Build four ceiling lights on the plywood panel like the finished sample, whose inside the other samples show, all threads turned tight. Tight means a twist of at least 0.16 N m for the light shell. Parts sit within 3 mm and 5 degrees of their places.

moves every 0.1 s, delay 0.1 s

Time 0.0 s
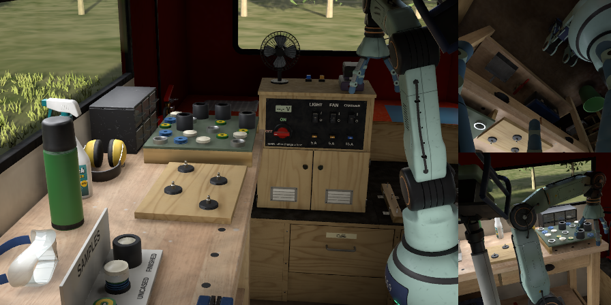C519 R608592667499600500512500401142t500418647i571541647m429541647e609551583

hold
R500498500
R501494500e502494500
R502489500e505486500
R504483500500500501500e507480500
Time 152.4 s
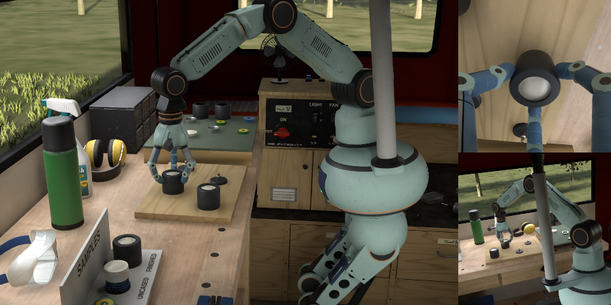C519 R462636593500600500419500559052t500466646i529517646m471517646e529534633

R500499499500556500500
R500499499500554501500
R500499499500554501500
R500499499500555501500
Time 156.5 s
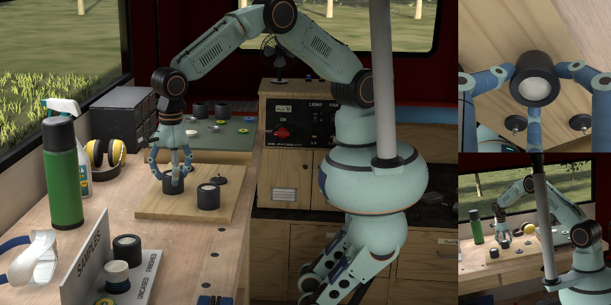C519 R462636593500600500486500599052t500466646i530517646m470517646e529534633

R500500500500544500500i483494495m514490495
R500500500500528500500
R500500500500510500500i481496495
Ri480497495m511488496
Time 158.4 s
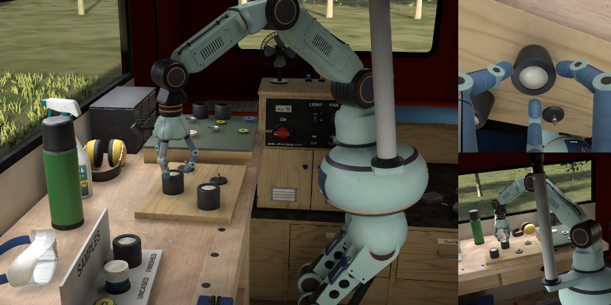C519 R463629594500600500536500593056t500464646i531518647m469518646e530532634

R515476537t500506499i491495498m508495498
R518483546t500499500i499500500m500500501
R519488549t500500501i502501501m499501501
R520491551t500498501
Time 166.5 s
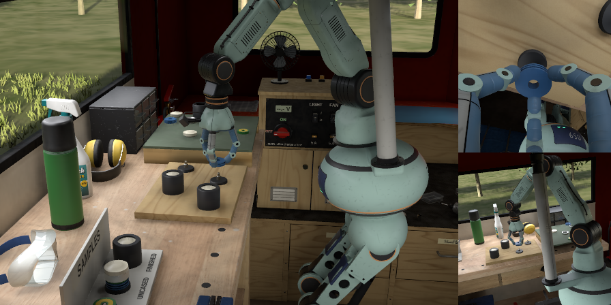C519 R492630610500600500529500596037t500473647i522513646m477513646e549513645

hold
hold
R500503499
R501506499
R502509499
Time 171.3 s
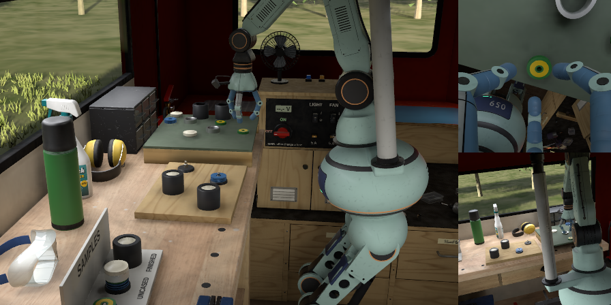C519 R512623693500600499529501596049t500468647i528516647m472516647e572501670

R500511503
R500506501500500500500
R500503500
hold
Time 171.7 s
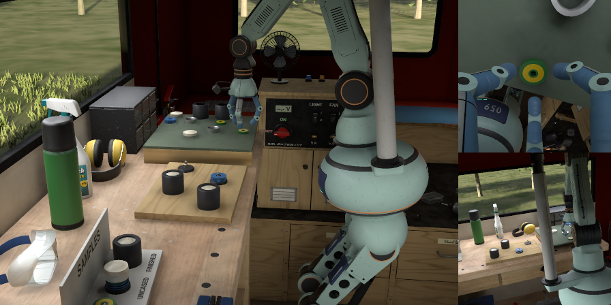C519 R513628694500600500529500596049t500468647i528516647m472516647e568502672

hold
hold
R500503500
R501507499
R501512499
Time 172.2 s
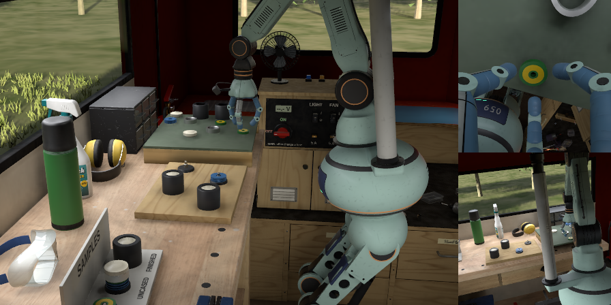C519 R513629694500600500529500596049t500468647i528516647m472516647e568502672

R500514499
R500511500
R500507500
hold
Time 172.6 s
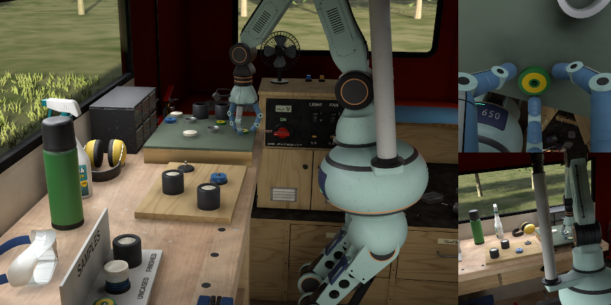C519 R513633694500600500529500596049t500468647i527516646m472516646e564503673

Rt500505500i496498500m504498500
hold
hold
Rt500505500i496498500m504498500
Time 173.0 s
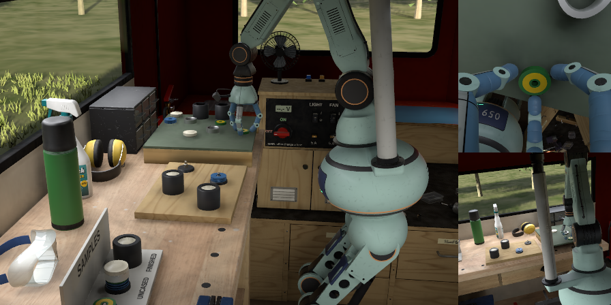C519 R513633693500600500529500596045t500470647i526515646m474515646e564503673

Rt500505500i497498500m504498500
Ri497498500m504498500
Rt500506499i496498500m504498500
Rt500506499i501500500m499500500
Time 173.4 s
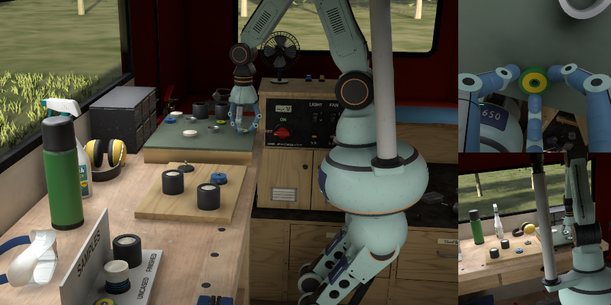C519 R513633693500600499529501596038t500472647i522513646m477513646e564503673

Rt500506500
Rt500503499i496499499m504498499
Rt500505498i491495497m509495497
Rt500506497m510494496
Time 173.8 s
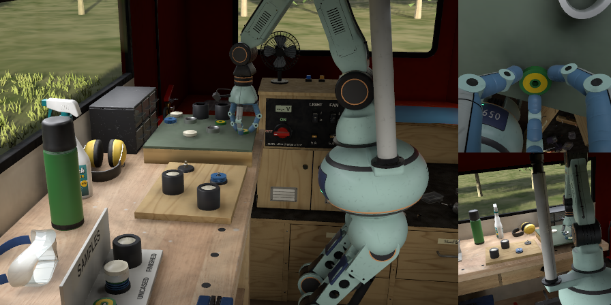C519 R513633693500600499529501596035t500475647i522513646m477513646e564503673

R500500501m509495497
R500494501i493497497
R499484497
R498473490
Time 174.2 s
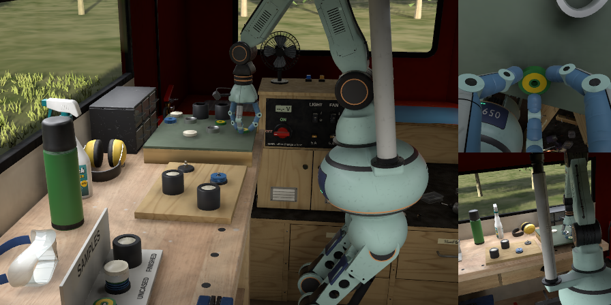C519 R513632694500600500529500596033t500476646i521511646m478512646e565503673

R496470477
R492473463
R489480452
R488487448
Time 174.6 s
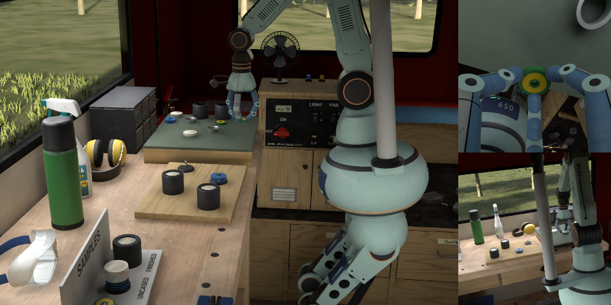C519 R510620681500600500529500596033t500476646i521511646m478512646e574500669

R487492445
R487495445i492498497
R487498445
R487500444
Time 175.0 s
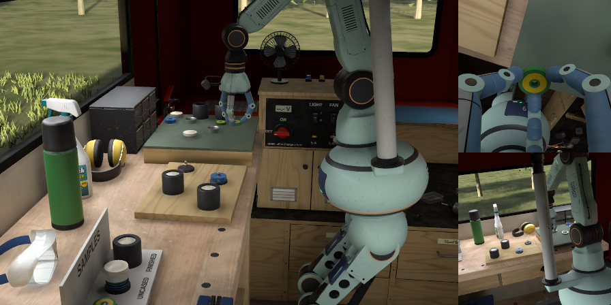C519 R504616658500600501529499596033t500476646i521512646m478512646e573500665

R487502445499500500500
R488503444
R488506445
R488510446
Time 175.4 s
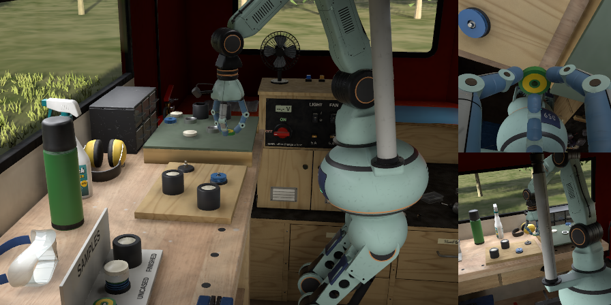C519 R499617634500600501529499596033t500476646i520512646m478512646e565503660

R488515449t500505499i493497498m510495496
R489522453
R492525464
R495526478
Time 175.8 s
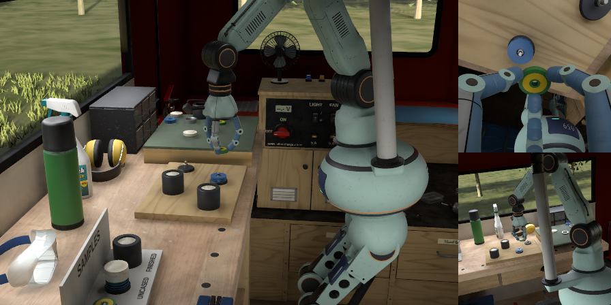C519 R494624613501600501529499596033t500476646i521512646m478513646e554509650

R498521491
R499515497
R500509499
hold
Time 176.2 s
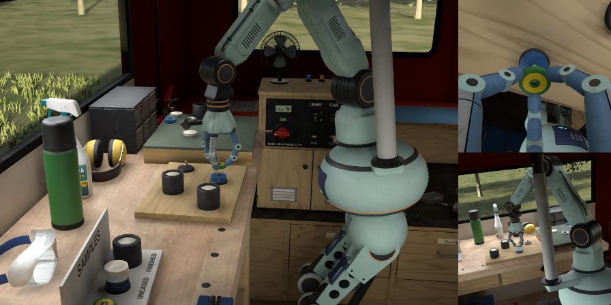C519 R493632609501600500529500596033t500476646i521512646m478513646e548513645

hold
hold
R499503500
R498506500
R498507500
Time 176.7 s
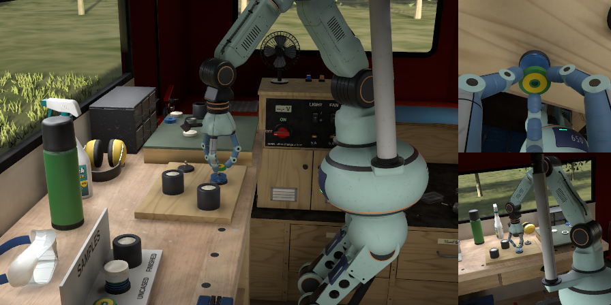C519 R493633609501600500529500596033t500476646i521512646m478513646e548514645

R499507500
R500507500
R501507500
R501506500
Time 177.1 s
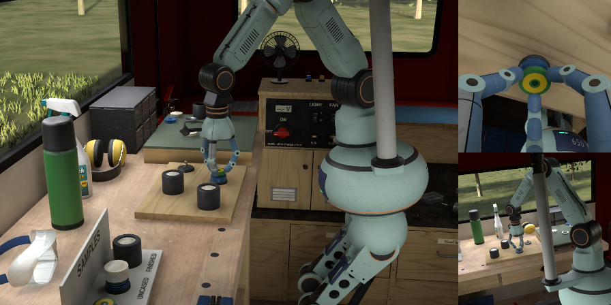C519 R492636609501600500529500596033t500476646i521512646m478513646e546515644

R500505500
hold
hold
R500501500500499500500t500503499i494498498m507497498
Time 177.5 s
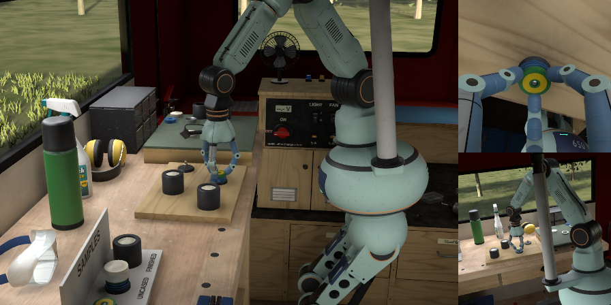C519 R492638609500600500529500596033t500476647i521512646m478513646e545516643

Rt500501499i498499499m502499499
Rt500499500i501501500m499501500
Rt500497500i503502500m497502500
Rt500495500i504503500m496502500
Rt500492500i506504500m494504500
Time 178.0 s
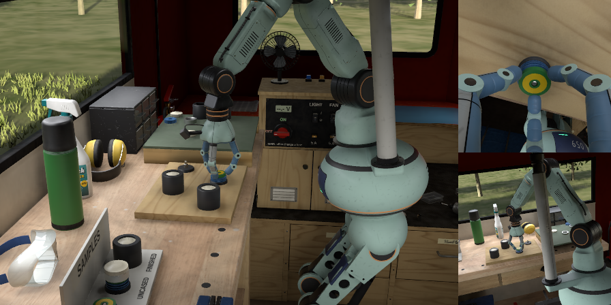C519 R492638609500600500528500596038t500474647i523513646m476514646e545516643

Rt500495500i505502500m497502500
hold
R500499500
R500494500
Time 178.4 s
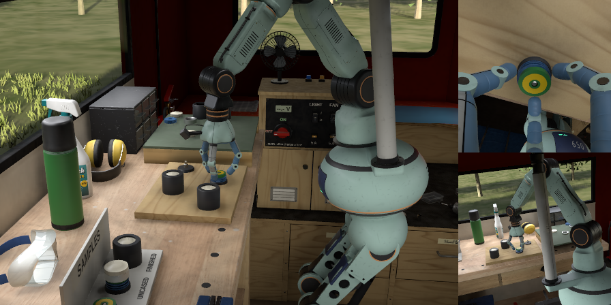C519 R492638609500600500528500596049t500468647i528516646m472516646e545516643

R500488500t500497500i502502500m498501500
R499478503
R498469510
R495468524
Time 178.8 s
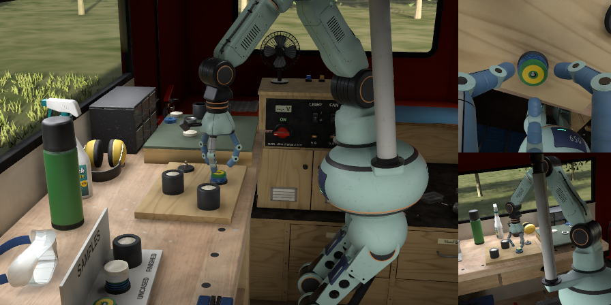C519 R492633609500600500528500596053t500466647i529517646m471517646e548513645

R491472539
R488479547
R488485551
R488490552
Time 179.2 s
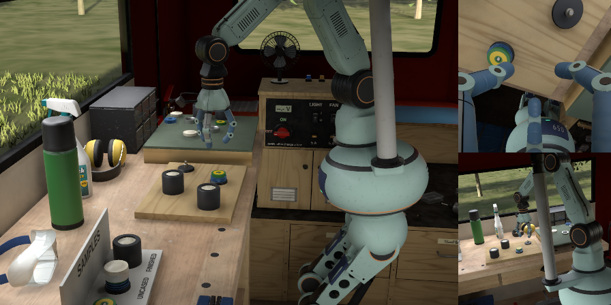C519 R488620627500600499528501596054t500465647i530518646m470517647e554508654

R488492553
R488495553
R487497553
R487498553
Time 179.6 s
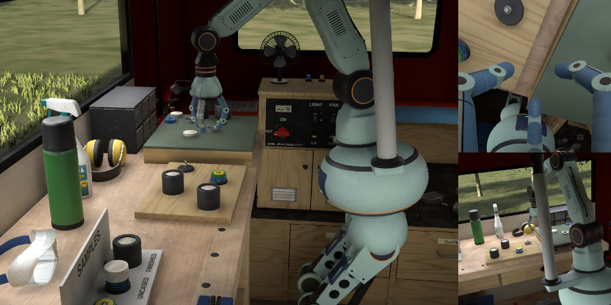C519 R483617651500600499528501596054t500465647i530518646m470517647e555507661

R487499553
R488500553
R488501553
R488501553
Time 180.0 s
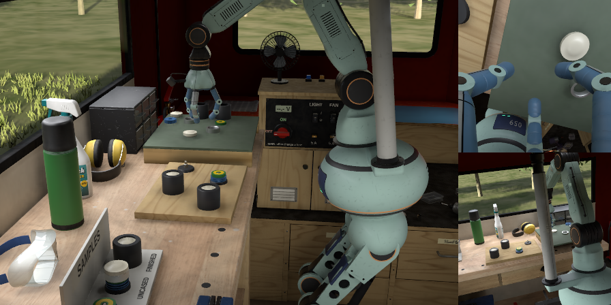C519 R478616674500600499528501596054t500465647i530518646m470517647e552508668

R487502553
R487503554
R488504553
R488506553
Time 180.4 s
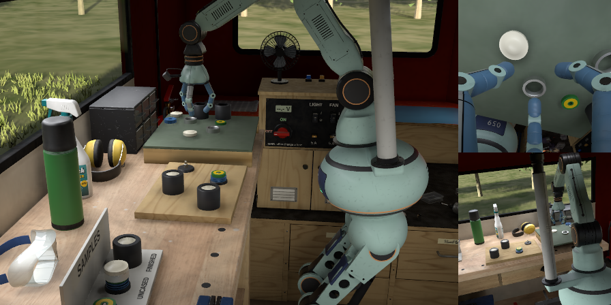C519 R473617697500600499528501596054t500465647i530518646m470517647e547512676

R488508552
R488511548
R490513542
R493516529
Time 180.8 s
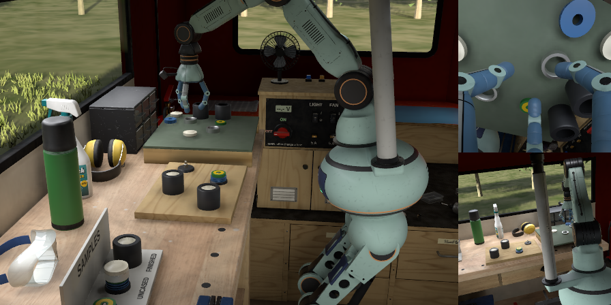C519 R468621719500600499528501596054t500465647i530518646m470517647e539520686

R496517516
R499513506
R500508501
R500504500
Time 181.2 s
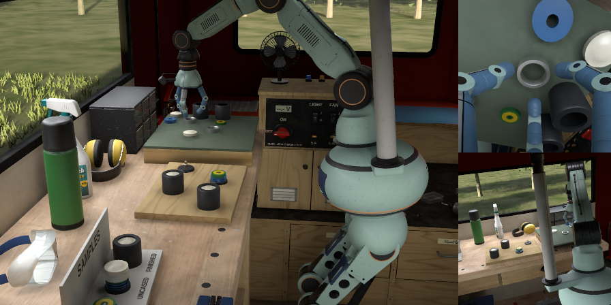C519 R466627726500600500528500596054t500465647i530518646m470517647e535525691

hold
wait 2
R501503499
R501507499
R501510500
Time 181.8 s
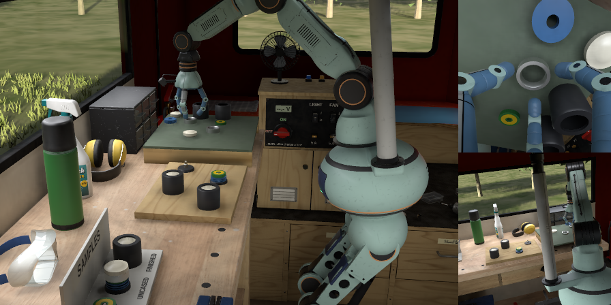C519 R466628725500600500528500596054t500465647i530518646m470517647e535525691

R500511500
R500510500
R500507500
R500503500
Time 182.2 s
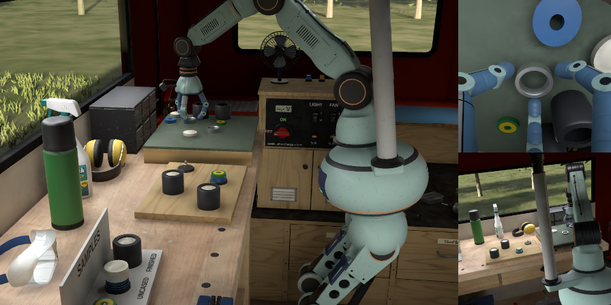C519 R467633725500600500528500596054t500465647i530518646m470517647e534527691

hold
Rt500505500i496497500m504498500
hold
Rt500505500m504498500
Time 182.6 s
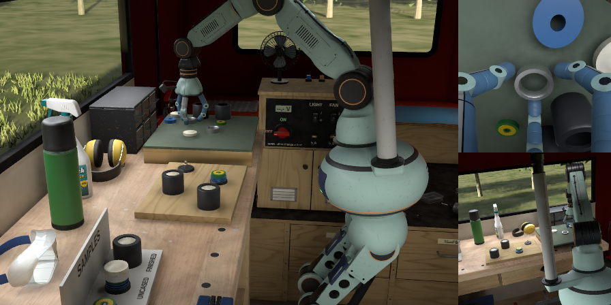C519 R467633725500600500528500596050t500467647i528517646m471517646e533527691

Rt500505500i496498500m504498500
Rt500505500i496498500m504498500
Rt500501500i499499500m500499500
Rt500503499i496497499m504497499
Rt500506498i492495497m509495497
R500500500t500509496i489493495m512493495
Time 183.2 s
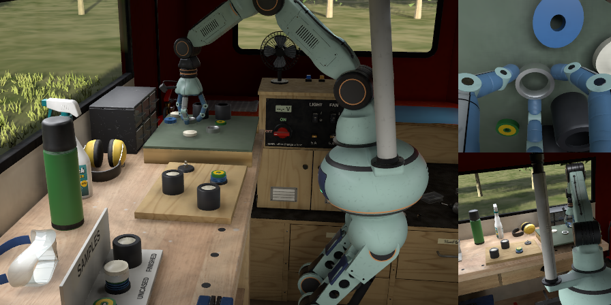C519 R467633725500600500528500596043t500471647i526515647m474515647e533527691

R500495500
R501489498i490494496
R502480492
R504474484
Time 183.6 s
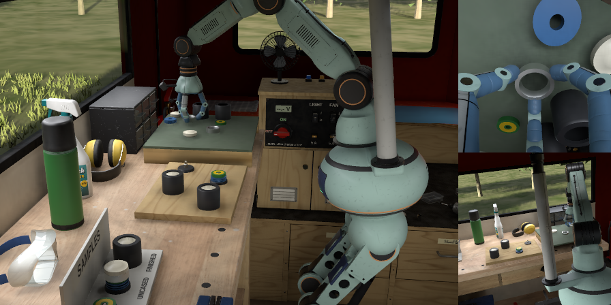C519 R467632725500600500528500596041t500472646i524514646m475514646e534526691

R507474470
R510478458
R511484450
R512489449
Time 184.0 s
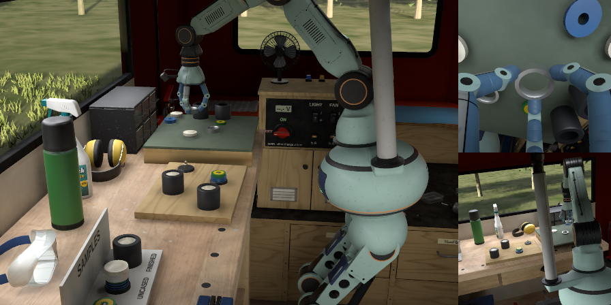C519 R469621713500600500528500596041t500472646i524514646m475514646e541518683

R512492448
R512494448
R512496448
R511498449
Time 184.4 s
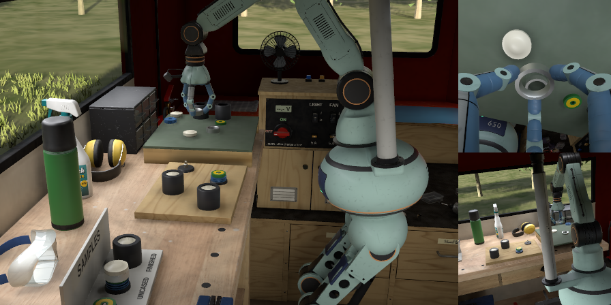C519 R475617690500600501528499596041t500472646i524514646m475514646e548511674

R512499448
R512499448
R512500448
R512501448
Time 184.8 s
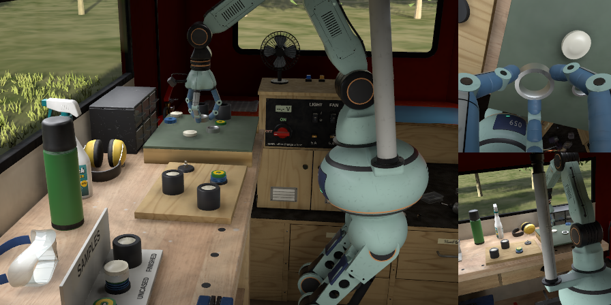C519 R480616667500600501528499596041t500472646i524514646m475514646e554508666

R512502448
R511502448
R512504447
R512506449
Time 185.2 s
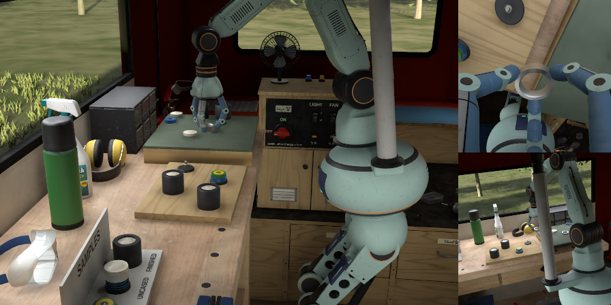C519 R485617644500600501528499596041t500472646i524514646m475514646e556507660

R512509449
R511512449
R510517453
R509521460
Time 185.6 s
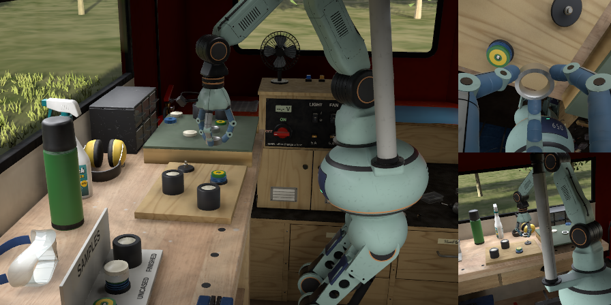C519 R490620622500600501528499596041t500472646i524514646m475514646e554508652

R506522473
R503520487
R501515495
R500510499
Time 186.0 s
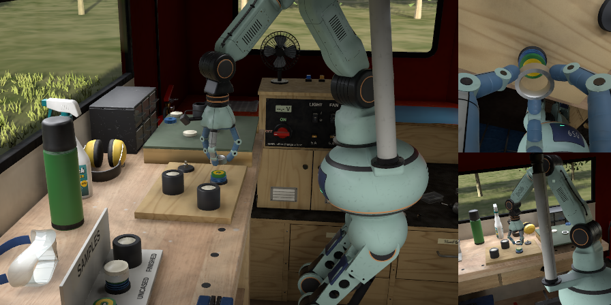C519 R493629609501600500528499596041t500472646i524514646m475514646e549512645

R500505500
hold
hold
hold
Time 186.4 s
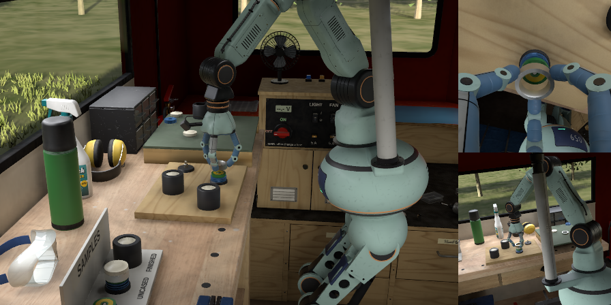C519 R493632609500600500528500596041t500472646i524514646m475514646e548513645

R500503501
R500505501
R500507500
R500507500
R500507500
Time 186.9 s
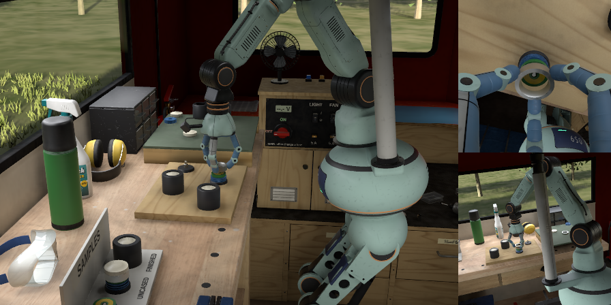C519 R493634609501600500528500596041t500472646i524514646m475514646e547514644

R500506500
R500504500
R500503500
R500502500
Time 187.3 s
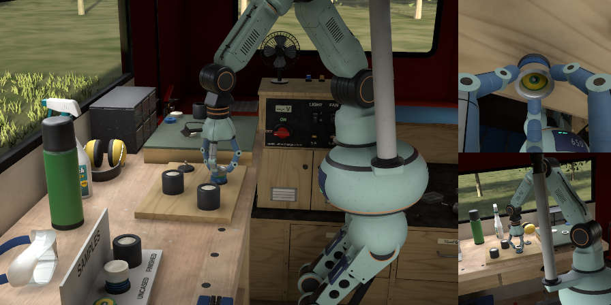C519 R493637609501600500528500596041t500472646i524514646m475514646e546515644

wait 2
Rt500504499i495497498m506497498
Rt500499500i499500500m501500500
Rt500498500i502501500m498501500
Rt500496500i504502500m496502500
hold
Ri503502500
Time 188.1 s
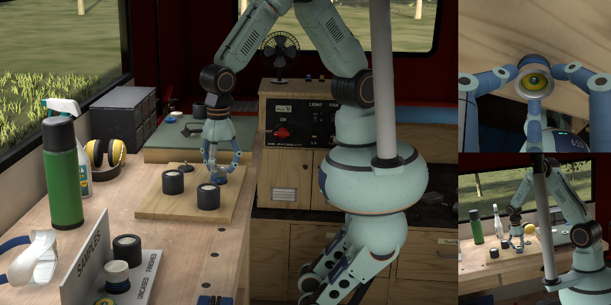C519 R493637609501600500528500596046t500469646i526515646m473515646e546515644

Rt500498500m498501500
hold
R500497500t500498500i501501500m499501500
R500492500
R500483501
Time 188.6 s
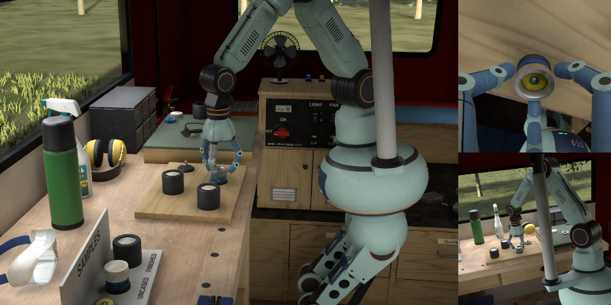C519 R493637609501600500528500596053t500466646i529517646m470517646e546515644

R499474504
R496468513
R491468527
R487473539
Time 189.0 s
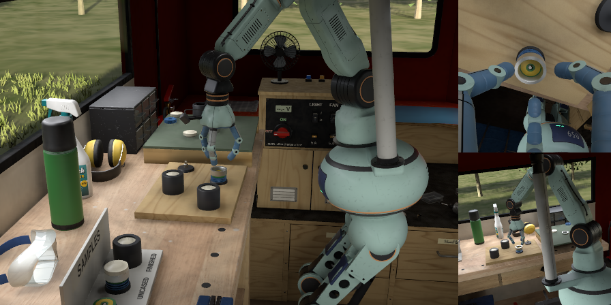C519 R492626612500600500528500596054t500465646i530517646m470517646e551511647

R485481547
R484489549
R483493550
R483496551
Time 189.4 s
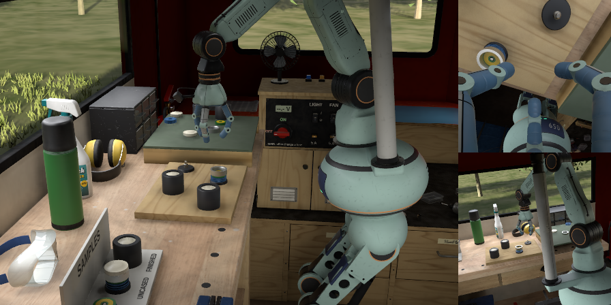C519 R486617631500600499528501596054t500465646i530517646m470517646e554508656

R483498551
R483500551
R484502551
R484504551
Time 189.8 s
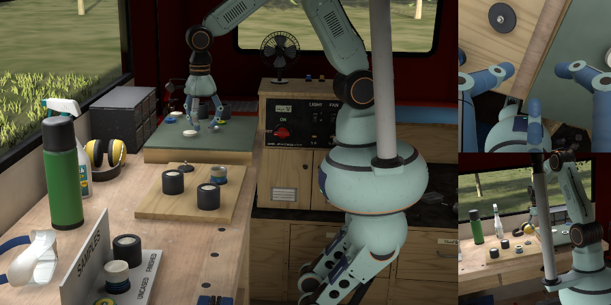C519 R479616653500600499528501596054t500465646i530517646m470517646e552509662

R484506550
R484509547
R485514543
R489517533
